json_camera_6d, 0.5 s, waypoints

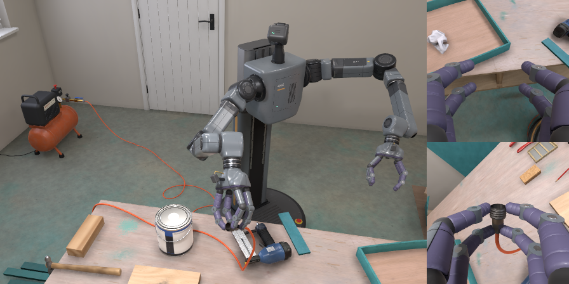R 64 261 1228, 2 96 -26, -72 19 67, 21, tips 23 -19 175, 22 21 174, -22 11 175, -22 -14 175. L 722 176 1650, -26 94 -21, -93 -19 30, 78, tips 22 48 176, 22 -49 176, -22 -49 176, -22 49 176. Camera 2047, -1 -84 -54
{"right": {"position": [0.064, 0.261, 1.228], "rotation": [-0.697, -0.178, -0.695, -0.717, 0.194, 0.670], "gripper": 0.021, "thumb": [0.023, -0.019, 0.175], "index": [0.022, 0.021, 0.174], "middle": [-0.022, 0.011, 0.175], "ring": [-0.022, -0.014, 0.175]}, "left": {"position": [0.722, 0.176, 1.650], "rotation": [-0.246, -0.281, -0.928, -0.933, -0.190, 0.305], "gripper": 0.078, "thumb": [0.022, 0.048, 0.176], "index": [0.022, -0.049, 0.176], "middle": [-0.022, -0.049, 0.176], "ring": [-0.022, 0.049, 0.176]}}

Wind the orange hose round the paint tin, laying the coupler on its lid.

{"right": {"position": [-0.058, 0.289, 1.244], "rotation": [-0.769, -0.248, -0.589, -0.624, 0.094, 0.775], "gripper": 0.007, "thumb": [0.023, 0.017, 0.155], "index": [0.022, -0.029, 0.144], "middle": [-0.022, -0.037, 0.141], "ring": [-0.022, 0.037, 0.140]}, "left": {"position": [0.722, 0.176, 1.650], "rotation": [-0.246, -0.280, -0.928, -0.933, -0.190, 0.305], "gripper": 0.078, "thumb": [0.022, 0.048, 0.176], "index": [0.022, -0.050, 0.176], "middle": [-0.022, -0.049, 0.176], "ring": [-0.022, 0.049, 0.176]}}
